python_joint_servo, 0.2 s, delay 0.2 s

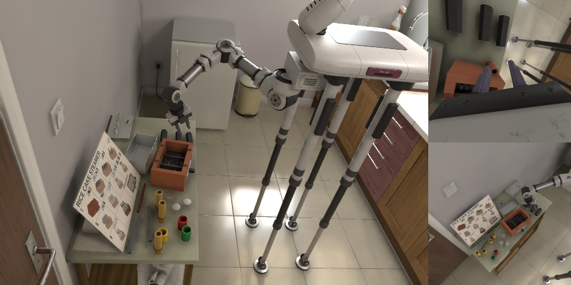R joints 49 105 -107 105 108 -89 112, 669 -39 143, -30 -17 -94, -83 -44 34, 39. Torso joints 665. Base. Camera 712 1255 1113, -12 -77 -62, -99 6 12
arm.servo_j([0.861, 1.838, -1.872, 1.825, 1.893, -1.547, 1.950])
arm.gripper.move(0.039)
torso.move(0.665)
base.move(0.000, 0.000, 0.000)

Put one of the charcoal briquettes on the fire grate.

arm.servo_j([0.806, 1.701, -1.991, 1.405, 1.976, -1.646, 1.961])
